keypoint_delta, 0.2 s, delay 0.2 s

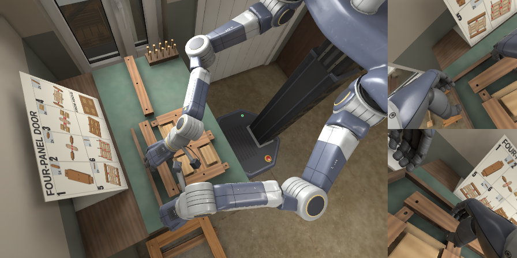R -60 783 184, 0 100 0, -89 0 -46, 34, tips 15 23 124, 21 72 125, 4 72 126, -12 72 122, -28 69 110. L 9 730 31, 28 95 13, 86 -31 41, 46, tips 15 -16 124, 21 -77 126, 4 -77 126, -13 -78 122, -28 -80 109. Base. Camera 825, 7 92 39, 100 -8 0

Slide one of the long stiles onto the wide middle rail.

R490498496520496508512504505t500499500i500502500m500502500r500502500l500502500 L488506523496501499504499502t500500500i500500500m500500500r500499500l500500500 B500500500
